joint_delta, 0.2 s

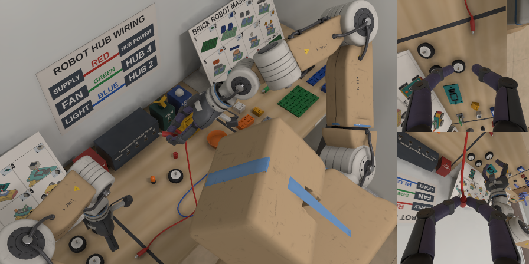R joints 145 37 -99 129 -54 13 67, 374 -95 381, 48 46 -75, -65 76 4, 6, tips 0 -11 145, 0 12 146. L joints 111 10 -112 93 -71 18 160, 398 130 130, -1 1 -100, -98 21 1, 30, tips 0 23 146, 0 -23 146. Torso joints 487. Base. Camera -90 300 1152, 43 -45 -78, -73 -69 -1

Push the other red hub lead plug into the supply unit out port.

R486533474552463501509494t500522488i500464477 L487456506465504498498501t500500500i500500500 B500500500
